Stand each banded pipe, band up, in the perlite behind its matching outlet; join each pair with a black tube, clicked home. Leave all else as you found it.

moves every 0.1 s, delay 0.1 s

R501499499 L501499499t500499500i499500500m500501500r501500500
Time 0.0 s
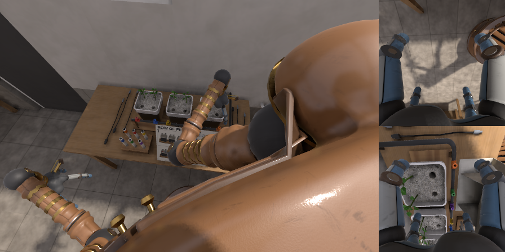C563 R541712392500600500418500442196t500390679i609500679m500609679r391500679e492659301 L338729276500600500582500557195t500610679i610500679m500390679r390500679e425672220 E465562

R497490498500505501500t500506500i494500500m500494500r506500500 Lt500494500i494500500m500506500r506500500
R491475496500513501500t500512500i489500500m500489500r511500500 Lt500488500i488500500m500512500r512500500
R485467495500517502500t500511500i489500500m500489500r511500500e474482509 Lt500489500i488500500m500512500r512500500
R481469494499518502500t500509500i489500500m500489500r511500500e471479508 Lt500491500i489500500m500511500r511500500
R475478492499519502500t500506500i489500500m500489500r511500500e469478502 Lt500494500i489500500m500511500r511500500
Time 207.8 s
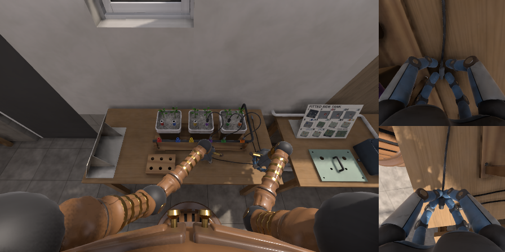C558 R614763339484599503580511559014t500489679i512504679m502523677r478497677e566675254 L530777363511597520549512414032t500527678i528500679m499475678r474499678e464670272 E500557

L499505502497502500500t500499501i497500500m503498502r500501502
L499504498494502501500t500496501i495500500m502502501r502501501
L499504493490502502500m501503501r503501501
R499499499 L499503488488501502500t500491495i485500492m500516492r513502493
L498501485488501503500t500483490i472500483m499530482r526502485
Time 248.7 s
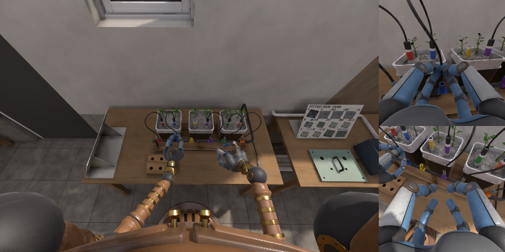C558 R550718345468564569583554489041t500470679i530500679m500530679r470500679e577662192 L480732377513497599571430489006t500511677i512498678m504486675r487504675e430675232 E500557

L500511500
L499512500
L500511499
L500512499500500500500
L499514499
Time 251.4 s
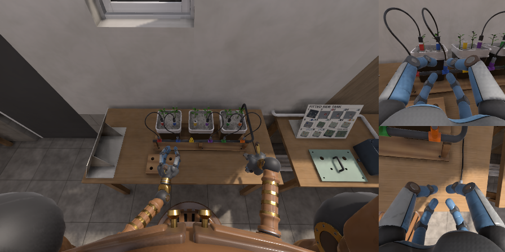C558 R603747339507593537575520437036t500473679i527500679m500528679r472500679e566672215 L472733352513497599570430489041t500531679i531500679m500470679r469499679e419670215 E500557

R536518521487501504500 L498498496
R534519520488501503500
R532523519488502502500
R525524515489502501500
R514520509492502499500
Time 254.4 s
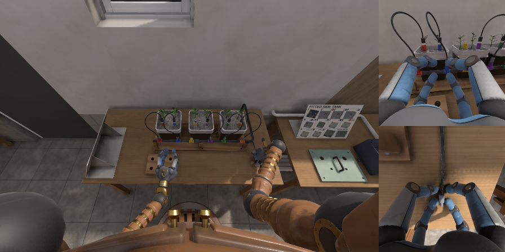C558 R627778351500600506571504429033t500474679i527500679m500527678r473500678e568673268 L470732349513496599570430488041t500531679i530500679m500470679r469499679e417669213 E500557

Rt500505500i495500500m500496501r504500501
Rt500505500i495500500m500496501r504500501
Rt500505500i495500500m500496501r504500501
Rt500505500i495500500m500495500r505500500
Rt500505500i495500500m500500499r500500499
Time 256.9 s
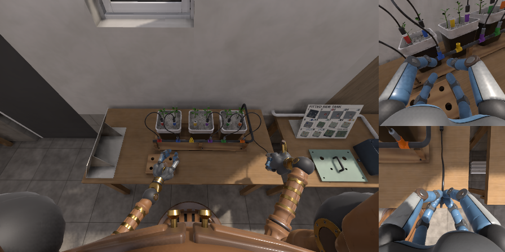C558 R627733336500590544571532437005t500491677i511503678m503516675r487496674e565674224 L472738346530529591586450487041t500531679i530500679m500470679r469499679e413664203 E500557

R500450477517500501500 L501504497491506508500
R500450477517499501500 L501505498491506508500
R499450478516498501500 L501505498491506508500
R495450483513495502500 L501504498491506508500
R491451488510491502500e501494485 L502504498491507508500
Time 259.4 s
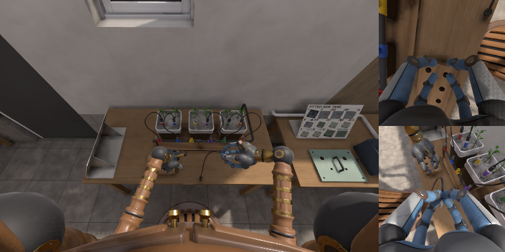C558 R548703332431567528569551551005t500491677i511504678m502516675r486496674e576670211 L477756339518597516583494445041t500531679i530500679m500470679r469499679e434675227 E500557

R533539502497496489500 L502505498492507509500
R537536502496497488500 L502505498492507508500
R539534503496497488500 L502504498494506506500
R540533503496497488500 L502503499496504505500
R540532502496497488500e501504522 L505502499
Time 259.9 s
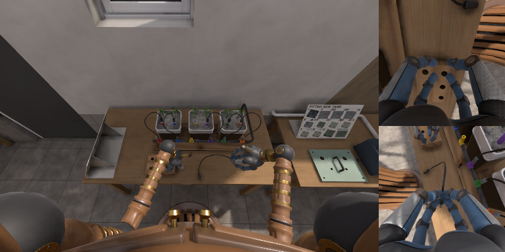C558 R568724333443580518574541554005t500491677i511504678m502516675r486496674e575672220 L477759338506600502576497435041t500531679i530500679m500470679r469499679e438676238 E500557

R541531502496496488500 L511503500
R543529503497496487500 L524507500499500500500
R544526503497497487500 L537510502
R545525503497497487500 L545512503
R546525503497497487500 L545512502
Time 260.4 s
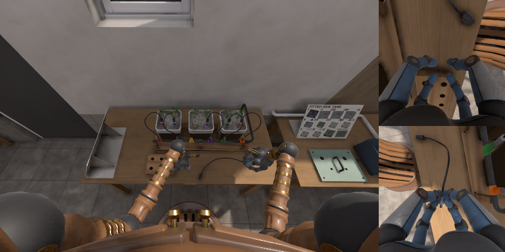C558 R592741335459591510577529557005t500491677i511504678m502516675r486496674e574675234 L490763339504600500575497434041t500531679i530500679m500470679r469499679e441676245 E500557

R544526503497497486500 L534509501
R538527502497497486500 L520505500
R525529501498497488500 L508501499
R512529501498498490500
R503521500499499492500
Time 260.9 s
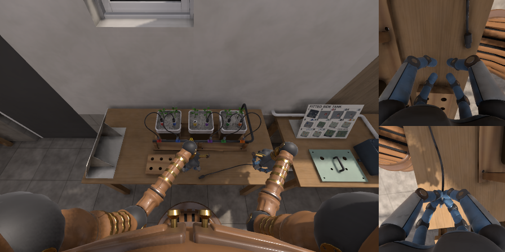C558 R611758336477597503578516561005t500491677i511504678m502516675r486496674e568675248 L503766339504600500575497434041t500531679i530500679m500470679r469499679e446675253 E500557

R499511500 L499500499
hold
R499500499
hold
hold
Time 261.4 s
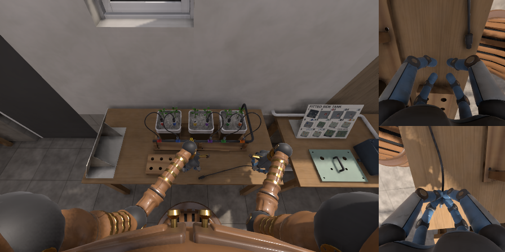C558 R612763336482598502578513561005t500491677i511504678m502516675r486496674e568676248 L503766339504600500575497434041t500531679i530500679m500470679r469499679e446675253 E500557

hold
hold
hold
R499498499
hold
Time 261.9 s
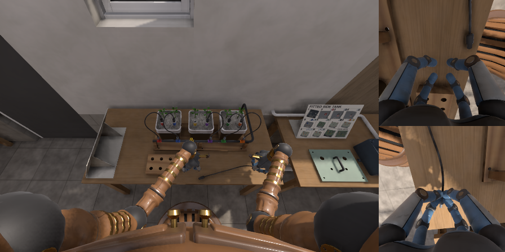C558 R612763336483598502578512561005t500491677i511504678m502516675r486496674e568676248 L503766339504600500575497434041t500531679i530500679m500470679r469499679e446675253 E500557

hold
hold
hold
R499499499
hold
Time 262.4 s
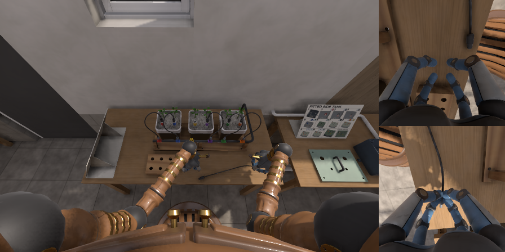C558 R612762336483598502578512561005t500491677i511504678m502516675r486496674e568676248 L503766339504600500575497434041t500531679i530500679m500470679r469499679e446675253 E500557

hold
hold
hold
hold
hold
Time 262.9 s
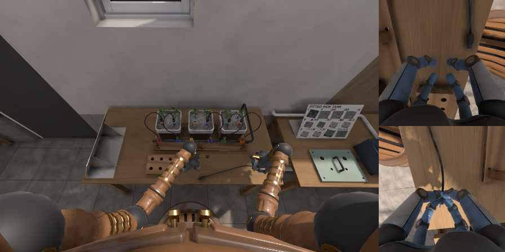C558 R612762336483598502578512561005t500491677i511504678m502516675r486496674e568676248 L503766339504600500575497434041t500531679i530500679m500470679r469499679e446675253 E500557

hold
hold
hold
hold
L508500492500497500500
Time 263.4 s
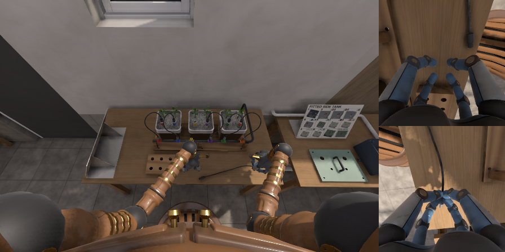C558 R612762336483598502578512561005t500491677i511504678m502516675r486496674e568676248 L503766339504600500575497434041t500531679i530500679m500470679r469499679e446675253 E500557

L517502485500495500500
L524503479500493500500
L528504475500491500500
L531504473501490500500
L530504474501491500500
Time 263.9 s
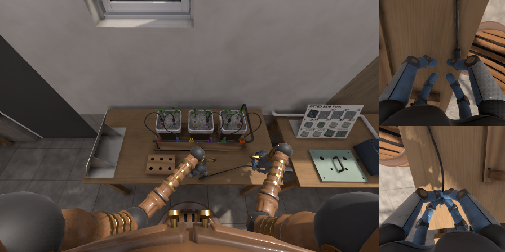C558 R612762336483598502578512561005t500491677i511504678m502516675r486496674e568676248 L515768330504600501583497444041t500531679i530500679m500470679r469499679e447675252 E500557

L524505479500493499500
L518507484500494499500
L510511491
L504513496
L500514499
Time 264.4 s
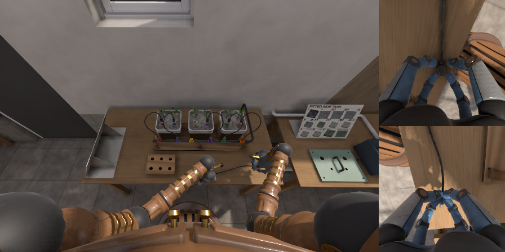C558 R611762336483598502578512561005t500491677i511504678m502516675r486496674e568676248 L526773321503600502589498454041t500531679i530500679m500470679r469499679e449675252 E500557

L499513500
L499509500
L498505499
hold
L499503499
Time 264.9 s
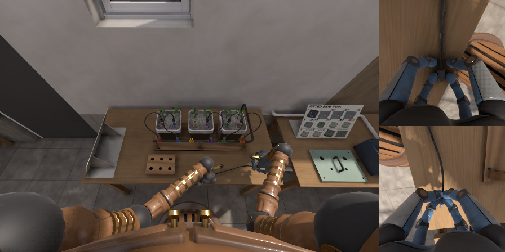C558 R612762336483598502578512561005t500491677i511504678m502516675r486496674e568676248 L526778322503600502588498453041t500531679i530500679m500470679r470500679e450675254 E500557

hold
hold
hold
Lr500501500
L499502499500500499500
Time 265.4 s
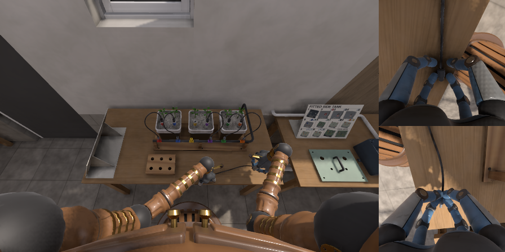C558 R612762336483598502578512561005t500491677i511504678m502516675r486496674e568676248 L526778322503600501588498453041t500531679i530500679m500470679r470500679e450675254 E500557

Lt500494500i495500500m500505500r505500500
Lr504500500
Lt500494499i494500499r504500500
Lt500494499i494500499m500505500r504500500
Lt500494500i495500500m500499500r499500500
Li496500500m500499500r499500500
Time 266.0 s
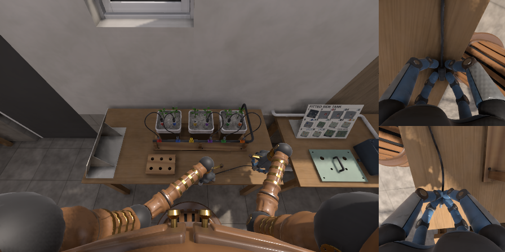C558 R612762336483598502578512561005t500491677i511504678m502516675r486496674e568676248 L526778322503600501589498454029t500523679i524500679m500474679r474500679e450675254 E500557

Lt500495500i496500500
Lt500495500i495500500
Lt500497500i495500500
Lt500501500i495500500
Lt500499499i499500499
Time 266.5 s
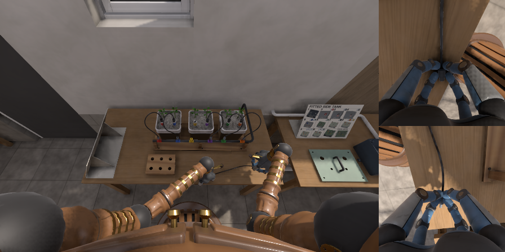C558 R612762336483598502578512561005t500491677i511504678m502516675r486496674e568676248 L526778322504600501588497453024t500517680i518500679m500473679r473500678e450675254 E500557

Lt500494497i494500496m500505498r505500498
Lt500490496i490500494m500510496r510500496
Lt500489495i487501493m500513494r513500494
R497494499 L500496499
R493483499 L502483501501499499500
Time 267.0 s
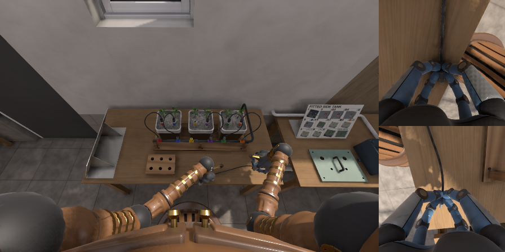C558 R612762336483598502578512561005t500491677i511504678m502516675r486496674e568676248 L526778322504600501589497454018t500513678i515497678m501476677r477501677e450675254 E500557

R489475499502502502500 L503472505503498497500t500494497i491503495m499509496r507499497
R484477500504504505500 L499468510506496493500t500495498i492503496m499508497r505498498
R481481501505506507500 L497467514508494490500t500494497i491503495m499509496r507498497
R478484503506507509500e509498482 L497468516509494487500t500493496i489503494m499511495r508498496
R477486504507508510500 L497468518510493485500t500492496i488503494r509498496
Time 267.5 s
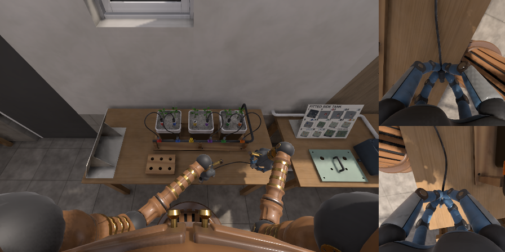C558 R605752337478597508581514557005t500491677i511504678m502516675r487496674e571675240 L526764326513599510591492458018t500513678i515497678m501476678r477502677e445676247 E500557

R476487505507508510500 L498467518510493485500
R476486505507508510500 L500467517510494485500
R476486505507508510500 L500467517511494484500m499512495
R476486505508508510500 L500467516511494484500
R476486504508509510500 L500467516512494485500
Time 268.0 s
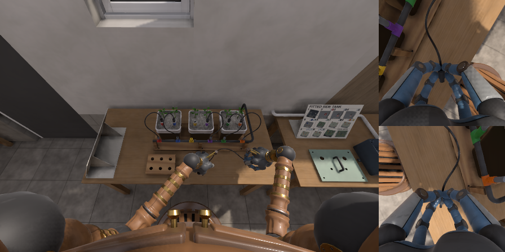C558 R592745341464590523585522547005t500491677i511504678m502516675r487496674e575674229 L527747337537588530590474466017t500512678i515497678m501476678r478501677e437675235 E500557

R476486503507509510500 L498468518513494485500e487497483
R476486504508509511500 L496468519513493486500
R476487505508509511500 L494469520513493486500
R477488506508509511500 L490470521513492487500
R477488506508509512500 L487471524514492488500
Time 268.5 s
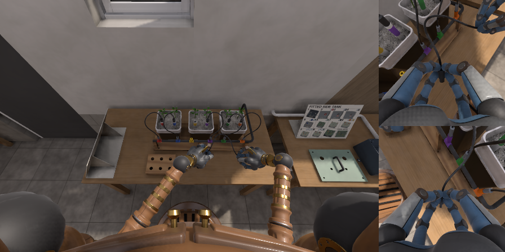C558 R579737344454578542587533536005t500491677i511504678m502516675r487496674e575672218 L527729348552567552585458469017t500513678i515497678m502476678r478501677e431674226 E500557

R477488506507509512500 L484474527514491488500
R477487506507509511500 L480475530514490488500
R478488506507509511500 L477477532513489489500
R477488506507509511500 L476477532512489489500
R478488506506509511500 L476477532512489488500
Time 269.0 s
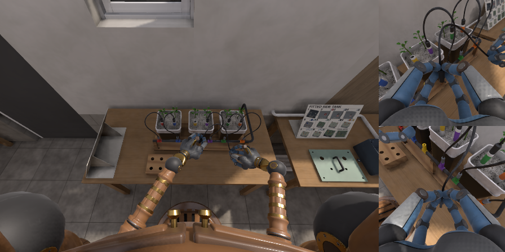C558 R566730349448562559584547526005t500491677i511504678m502516675r487496674e572670210 L518713365553540575580447472017t500513678i515497678m502476678r478501677e431673222 E500557

R477488506506509510500 L478479533512489488500
R477488506506509510500e496496486 L481483534511488489500
R478489505506509510500 L488489533511489489500
R481490505506508508500 L497498530510491490500
R483491504506507507500 L502504529508492491500
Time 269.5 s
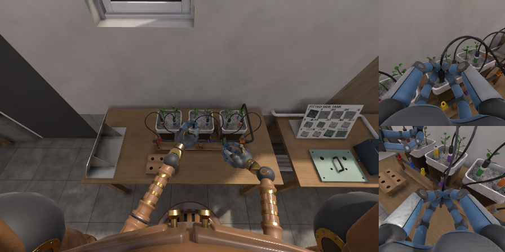C558 R554723353449545573578560517005t500491677i511504678m502516675r487496674e570668203 L508703384542513590573436476017t500512678i515497678m502476678r478501677e437675227 E500557

R485492504505505506500 L503509527507493492500
R488494503504504505500 L504512525506495494500
R492496501503503503500 L504511517503497497500t500493496i489503494m498510495r508499496
L502507510t500495497i492503495m498508496r505499497
L501504503
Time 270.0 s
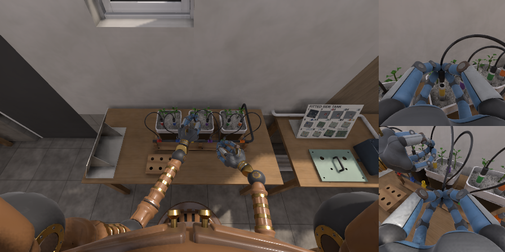C558 R547720356452534581573567515005t500491677i511504678m502516675r487496674e566667200 L509707398532497595566430475017t500513678i515497678m502476678r478502677e444676242 E500557

hold
Lr506498498
hold
Lt500494497i490503495m499509496r507498497
L500503500t500490495i485503492m498515493r512498494
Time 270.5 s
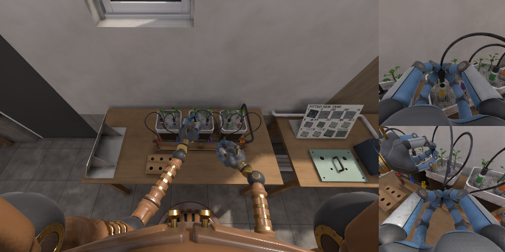C558 R547720356452534581573567515005t500491677i511504678m502516675r487496674e566667200 L510708399532497595567430475017t500513678i515497678m502476678r477502677e444676244 E500557

L500507500501500501500t500488493i483503490m498517491r515498492
L501510499502500501500
L501511499502500501500
L500512499i483503490
L499512499
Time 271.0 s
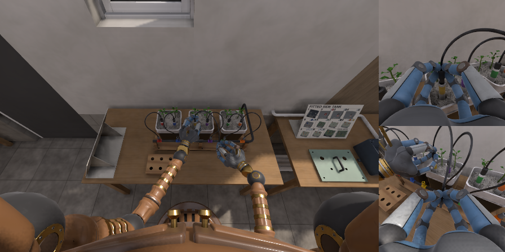C558 R547720356452534581573567515005t500491677i511504678m502516675r487496674e566667200 L510712400532496595568431474016t500512678i514497678m502477678r479502677e444676247 E500557

L499511499
L500513499t500487492i480502488m498519490r516498491
L500512498t500485491i478502486m498521488r518497490
L499512497t500482489i475502484m498523487r520497488
L499509496
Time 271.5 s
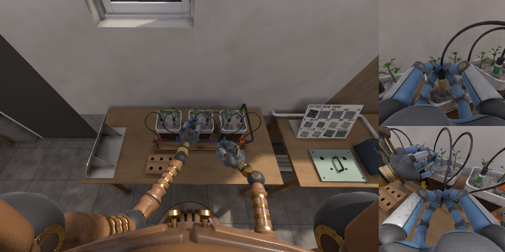C558 R547720356452534581573567515005t500491677i511504678m502516675r487496674e566667200 L510717400532495595568431473016t500513678i514498678m502478677r480503676e445676250 E500557

L498509495
L498509495
L498509495
hold
hold
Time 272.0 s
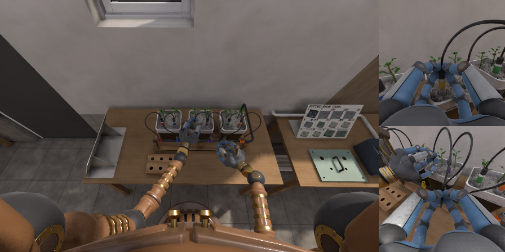C558 R547720356452534581573567515005t500491677i510504678m502516675r487496674e566667200 L510717400532494595567431473015t500513678i514499678m503479677r480504676e445676250 E500557

hold
L499507496t500484490i477501485m497520488r518496489
L499505496t500494495i490501492m497511494r509496495
L498504496t500509499i507501498m497497499r496496500
L498502494t500515501i515501501m497491502r490496503
L495498486t500516501i516501501m496490502r489496503
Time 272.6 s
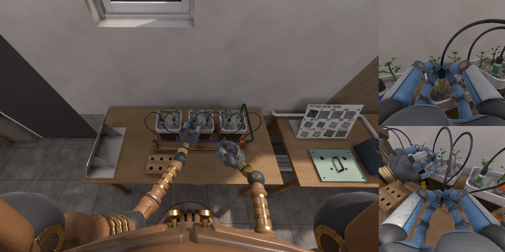C558 R547720356452534581573567515005t500491677i510504678m502516675r487496674e566667200 L510717399532495595568431473017t500516678i516499677m504479677r479504676e445676249 E500557

L492493478i512501502m496491503r490496503
L489492469498500501500t500503500i505500501m499496501r497499501
R496499499 L487492462497500501500m500499500
R488500502502502501500 L484494456494499501500i499500500m501501500
R479502504503505501500 L483497452491497501500i499500500r501501500
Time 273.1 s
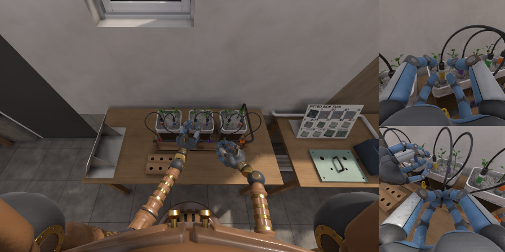C558 R547720356452534581573567515005t500491677i510504678m502516675r487496674e566667200 L505715386532499595569431476042t500531679i531500679m499469679r469499679e443675232 E500557

R470503504503509498500 L479498453490495499500
R463501504503512495500 L475498457490495499500
R460501505505513494500 L468499464491495499500
R461501506507512493500 L463500472492496500500
R471501505506509495500e506502507 L469500483494498501500
